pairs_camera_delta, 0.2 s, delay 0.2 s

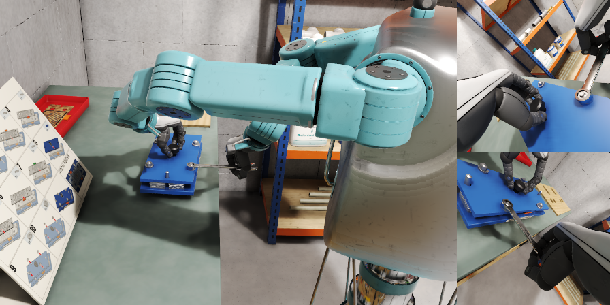R 20 58 1121, -5 87 49, -38 -47 80, 0, tips 18 41 105, 19 53 108, 7 44 68. L -144 -9 1158, 7 73 67, -44 63 -64, 20, tips 17 -30 124, 26 -65 125, 7 -65 125. Base. Camera 635, 5 -87 -49

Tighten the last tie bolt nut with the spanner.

R: position x=-2 y=+4 z=-3 rotation rx=-0.2 ry=+2.4 rz=+1.3 grip=+1 thumb thumb_x=+1 thumb_y=+3 thumb_z=-2 index index_x=+1 index_y=-6 index_z=-3 middle middle_x=+0 middle_y=+0 middle_z=-2 | L: position x=+1 y=+15 z=+12 rotation rx=+0.1 ry=+0.1 rz=-0.1 grip=-15 thumb thumb_x=+3 thumb_y=-38 thumb_z=-18 index index_x=-5 index_y=+22 index_z=-9 middle middle_x=-1 middle_y=+18 middle_z=-8 | base forward=+0 left=+0 turn_left=+0.0
